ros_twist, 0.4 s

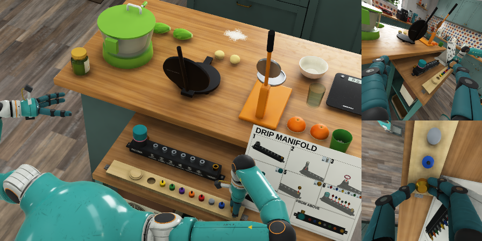R 404 -362 834, 1 1 -100, 97 26 1, 24, tips 0 -21 146, 12 20 147, -12 20 147. L 406 301 1054, 65 -75 -14, -68 -65 33, 126, tips 0 75 145, 12 -74 147, -12 -74 147. Base. Camera -696 -577 2365, 66 26 -71, 40 -92 3

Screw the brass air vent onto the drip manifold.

right_twist: {linear: {x: 0.000, y: 0.000, z: 0.016}, angular: {x: 0.00, y: 0.00, z: 0.00}}
right_gripper: {position: 0.006}
right_thumb: {thumb_x: 0.000, thumb_y: 0.024, thumb_z: -0.009}
right_index: {index_x: 0.000, index_y: -0.018, index_z: -0.005}
right_middle: {middle_x: 0.000, middle_y: -0.019, middle_z: -0.005}
left_twist: {linear: {x: 0.000, y: 0.000, z: 0.000}, angular: {x: 0.00, y: 0.00, z: 0.00}}
left_gripper: {position: 0.126}
left_thumb: {thumb_x: 0.000, thumb_y: 0.000, thumb_z: 0.000}
left_index: {index_x: 0.000, index_y: 0.000, index_z: 0.000}
left_middle: {middle_x: 0.000, middle_y: 0.000, middle_z: 0.000}
cmd_vel: {linear: {x: 0.000, y: 0.000}, angular: {z: 0.000}}
